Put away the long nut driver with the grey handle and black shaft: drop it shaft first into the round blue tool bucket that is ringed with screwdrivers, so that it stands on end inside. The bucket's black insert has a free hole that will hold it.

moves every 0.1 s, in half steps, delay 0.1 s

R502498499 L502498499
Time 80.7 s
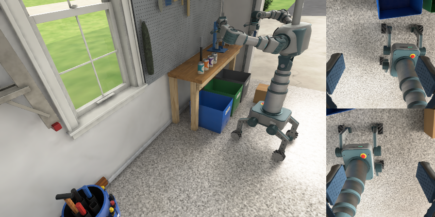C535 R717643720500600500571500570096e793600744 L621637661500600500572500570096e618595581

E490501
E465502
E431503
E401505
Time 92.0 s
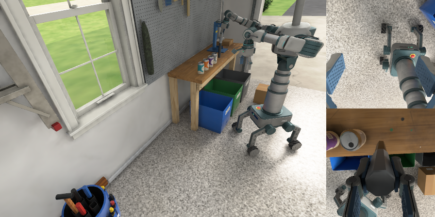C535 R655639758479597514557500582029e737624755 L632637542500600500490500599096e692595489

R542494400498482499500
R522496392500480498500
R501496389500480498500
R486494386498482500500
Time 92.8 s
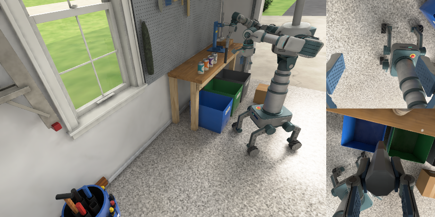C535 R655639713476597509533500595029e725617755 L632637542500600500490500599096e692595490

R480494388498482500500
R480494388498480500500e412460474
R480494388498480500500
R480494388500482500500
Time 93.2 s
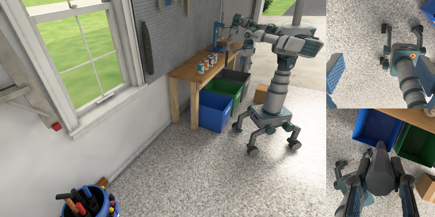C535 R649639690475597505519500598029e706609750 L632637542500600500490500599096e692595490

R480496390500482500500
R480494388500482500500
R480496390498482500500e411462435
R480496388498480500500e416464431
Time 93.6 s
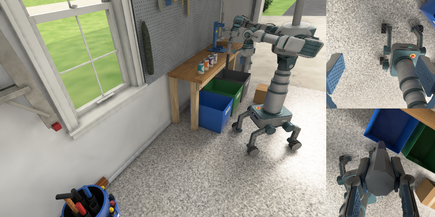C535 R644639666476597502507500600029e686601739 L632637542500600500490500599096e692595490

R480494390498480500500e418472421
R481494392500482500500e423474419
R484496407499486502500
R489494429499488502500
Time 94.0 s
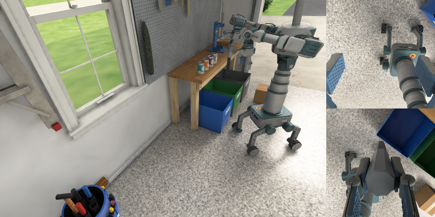C535 R640639644476597499494500600029e670595723 L632637541500600500490500599096e692595490

R495494460
hold
R502496501
hold
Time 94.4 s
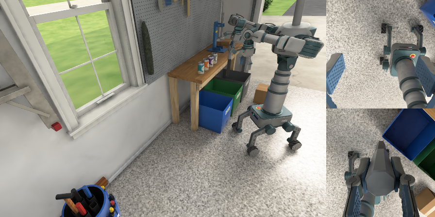C535 R639639639475597498491500600029e667595719 L632637541500600500490500599096e692595489

hold
hold
R500496502
R501496504
R501496504
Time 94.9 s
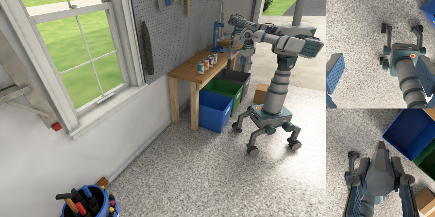C535 R638639639475597498491500600029e667595719 L632637541500600500490500599096e692595489

hold
R502496501
hold
B501501500
B505505500
B513514500
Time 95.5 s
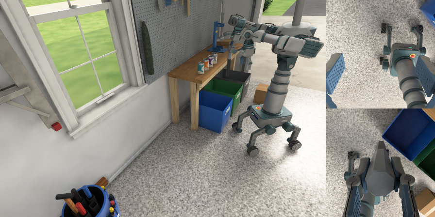C535 R638639640475597497491500600029e667595718 L632637541500600500490500599096e692595489

B521523500
B529532500
B535539500
B540544499
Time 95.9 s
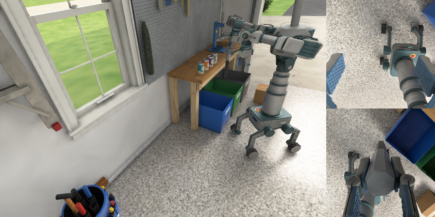C535 R629639629475597497491501600029e655595703 L623637530500600499490501599096e682596474

B543546499
B544547500
B543545500
B540542500
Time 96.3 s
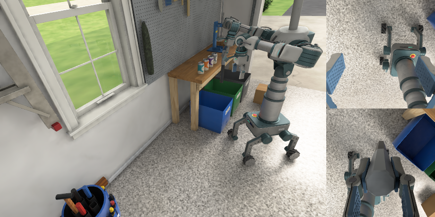C535 R613639605475597498491500600029e640595682 L606637507500600500490500599096e665595453

B536538500
B530532500
B523525500
B514516500
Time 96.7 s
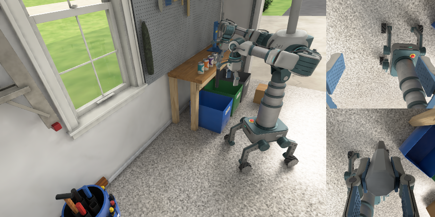C535 R599639588476597498491500600029e628595668 L593638490500600500490500599096e652595438

B506507500
B503502500
B505502500
B510505500
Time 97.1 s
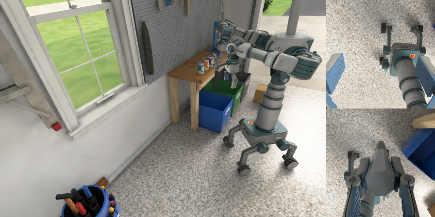C535 R597639586475597498491500600029e626595666 L591637488500600500490500600096e649595436

B514509499
B518512499
B523513499
B527515499
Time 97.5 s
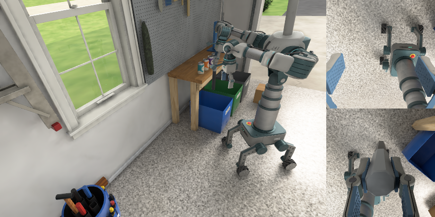C535 R591639582475597497491501600029e618595660 L584637484500600500490500600096e643595430

B530516499
B534518499
B539520499
B542522498
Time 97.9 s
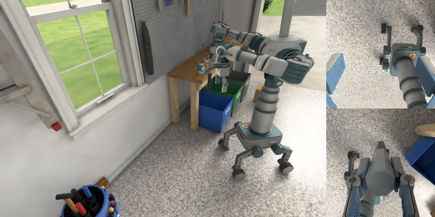C535 R578639573475597498492500600029e605595651 L571637475500600500491500600096e628595421

B545524498
B547526498
B550528498
B553529498
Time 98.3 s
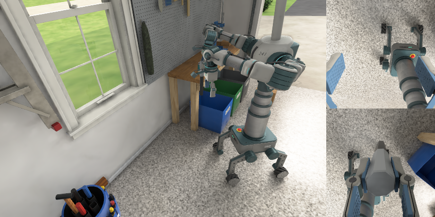C535 R559639562475597498492500600029e586595639 L551637464500600500491500600096e608595409

B556531498
B558532498
B560533498
B562533498
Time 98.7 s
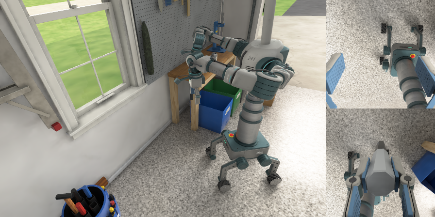C535 R536639547475597498493500600029e563595623 L527637449500600500492500600096e584595393

B564534498
B564535498
B565536498
B566536498
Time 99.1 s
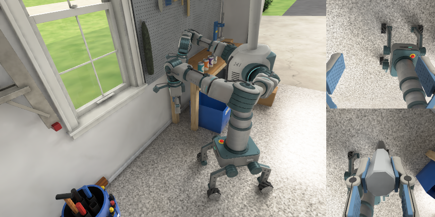C535 R510639531475597498493500600029e537595607 L501637433500600500492500600096e556595377

B565536498
B567536497
B566536497
B566536498
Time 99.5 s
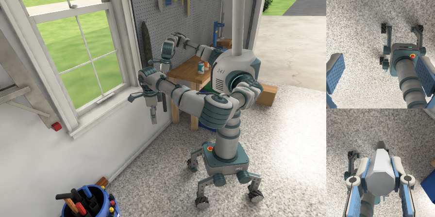C535 R482639514475597498494500600029e511595590 L473637416500600500493500600096e528595360

B565536498
B563535498
B562534498
B562533498
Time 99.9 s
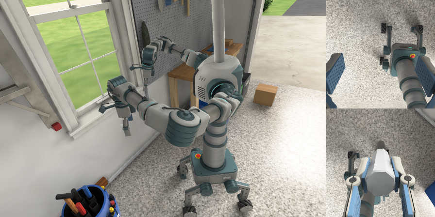C535 R456639497475597498495500600029e484595573 L445637399500600500494500600096e500595343

B559532498
B557531498
B555530498
B552528498
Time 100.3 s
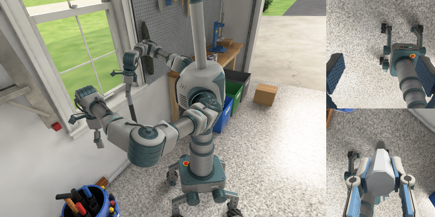C535 R431639482475597499495500600029e461595559 L420637384500600500494500600096e475595328

B549527498
B547526498
B544524498
B541522499
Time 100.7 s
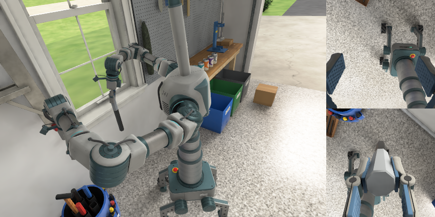C535 R411639470475597499496500600029e441595547 L399637373500600500495500600096e454595316

B537520499
B533518499
B529516499
B526514499
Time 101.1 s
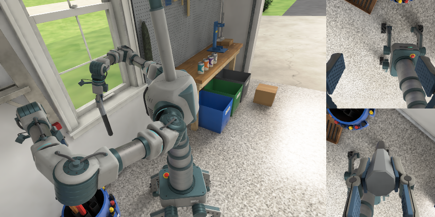C535 R395639462475597499496500600029e428595539 L384637364500600500495500600096e440595308

B522512499
B517510499
B513508499
B509505500
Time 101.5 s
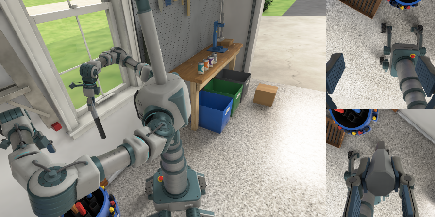C535 R387639457475597499497500600029e420595534 L375637359500600500496500600096e432595303

B505502500
hold
hold
hold
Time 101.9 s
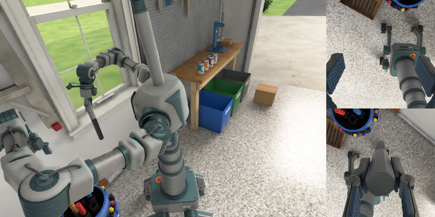C535 R385639456475597499497500600029e419595534 L373637358500600500496500600096e430595303

hold
hold
hold
R502506501e489530497 L502506501e488532502
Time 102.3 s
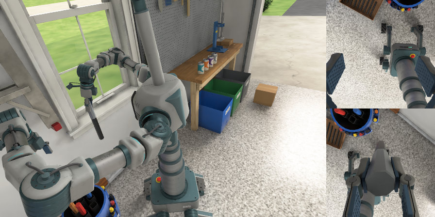C535 R385639456475597499497500600029e419595534 L373637358500600500496500600096e430595303

R502522501e479566498 L502524501e478568502
R500540500499500498500e474588495 L500544500499500498500e475592499
R498550499e473592493 L498552501e473596502
R502556499e475594493 L500556500e475598501
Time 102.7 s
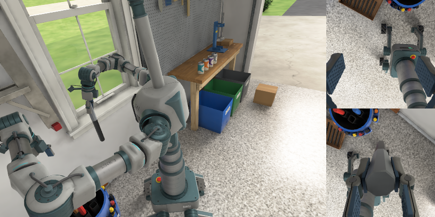C535 R385646456476597499497500600029e414612533 L373644358501600500496500600096e426612302

R504548501500500500500e477586494 L504550501e478590502
R504540501e479574494 L504542501e480578504
R504536499e481568493 L502538501e480570504
R502532499e481564493 L502534501e481566506
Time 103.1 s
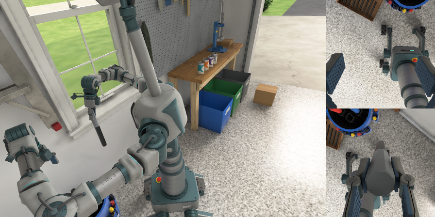C535 R385657456476597499497500600029e410628532 L373656358501600500496500600096e423630302

R502528499e481560493 L502530501e481562506
R504524501e481560491 L504524501e481558506
R504514501501500502500e480552489 L504512501e483544505
R504500501e487532491 L504500501501500502500
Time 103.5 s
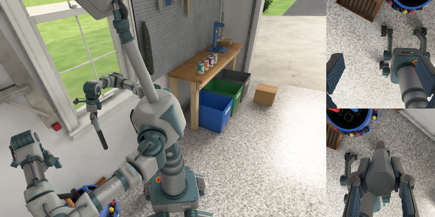C535 R385664456476597499497500600029e406641531 L373662358501600500496500600096e420642302

L504494501
hold
hold
R500498500
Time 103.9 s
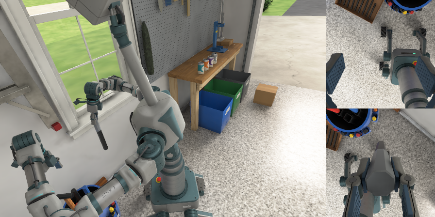C535 R386664456475597499497500600029e405642530 L374662358500600500496500600096e420642302

R496504493
R489520476500502500500e490494488
R479540456500504500500e485478479
R470554442500504500500e479472465
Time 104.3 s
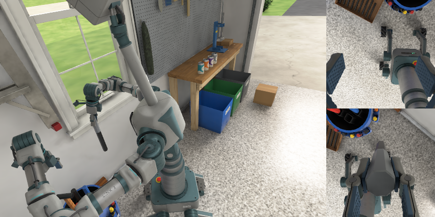C535 R383668453476597499498500600029e403639527 L373662358500600500496500600096e420642302

R464560436501506502500e471490452
R464562434499506502500e466518443
R464562434498506501500e467532439
R464564434500506500500e470534434
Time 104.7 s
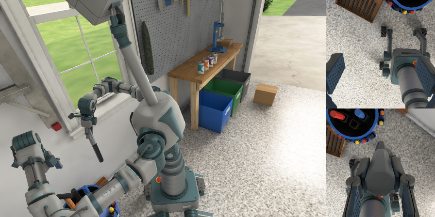C535 R375682439475597501502500600029e397641515 L373662358500600500496500600096e419642302

R464564434
R465564433500504500500
R464564434498506501500
R463564432499506502500
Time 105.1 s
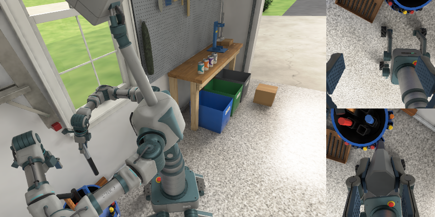C535 R366696424476597502506499600029e392648500 L373662358500600500496500600096e420642302

R464564434501506502500
R466564435
R468570441498504501500
R473578450499504502500
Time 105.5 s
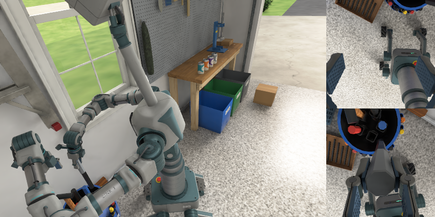C535 R358712410476597504510499599029e390656484 L373662358500600500496500600096e420642302

R481584464
R493584483
R501574496498500501500
R504558501
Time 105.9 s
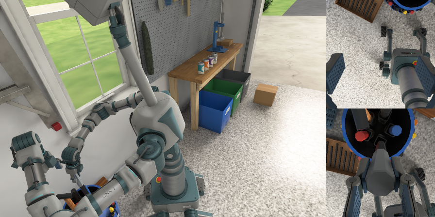C535 R354730403475597504512499599029e392665477 L373662358500600500496500600096e419642302

R502536501
R502512501
hold
hold
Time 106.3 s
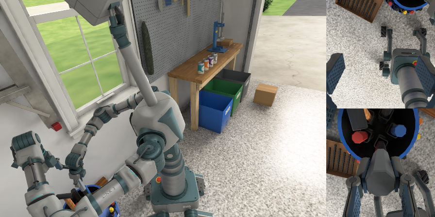C535 R354738403475597503512500599029e393668476 L373662358500600500496500600096e419642302

hold
R502498501
R502502501
R502504501
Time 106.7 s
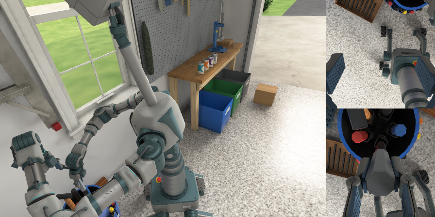C535 R354738403475597503512500599029e393668476 L373662358500600500496500600096e419642302

R502504501
R502502501
R504502501
R504504501
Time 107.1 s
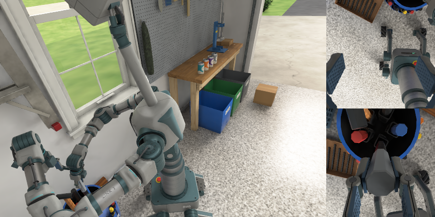C535 R354740403475597503512500599029e393669475 L373662358500600500496500600096e419642302

R502506501
R501506504
R503506503
R502506501
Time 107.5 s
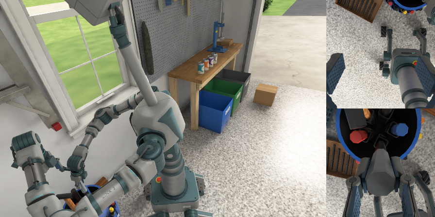C535 R354743403475597503512500599029e394670475 L373662358500600500496500600096e419642302

R502506499
R502506501
R502506501
R502504501
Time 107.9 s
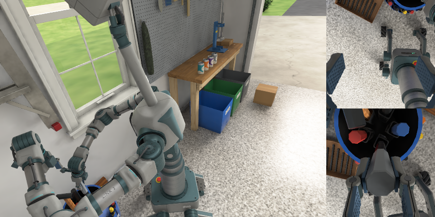C535 R354745403475597503512500599029e394672475 L373662358500600500496500600096e419642302

hold
hold
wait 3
R501494504
hold
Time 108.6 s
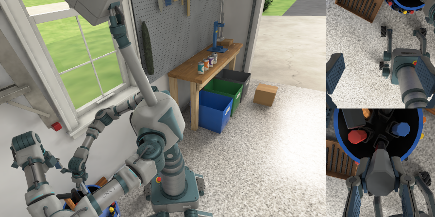C535 R354746403475597503512500599029e394672475 L373662358500600500496500600096e419642302

hold
hold
R502518499
R502546499
R502566501
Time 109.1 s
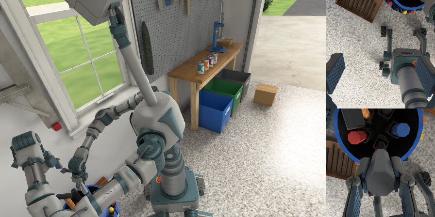C535 R354749403475597503512500599029e395675473 L373662358500600500496500600096e419642302

R501570504
R502572501
R502574501500500500500
R502572501
